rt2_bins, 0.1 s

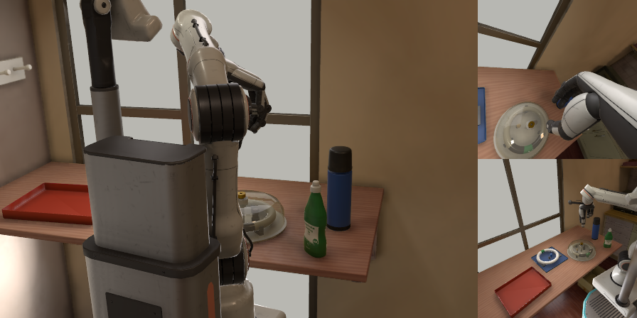R 411 111 1054, -1 -1 -100, 79 -61 0, 46, tips 21 32 177, 34 100 178, 9 100 178, -14 57 94, -31 56 85. Base. Camera -859 -525 1433, 85 43 -31, 44 -90 -3

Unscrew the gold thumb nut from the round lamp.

0 127 128 126 128 128 126 169 128 128 128 128 128 128 128 128 128 128 128 128 128 128 128 128 128 128
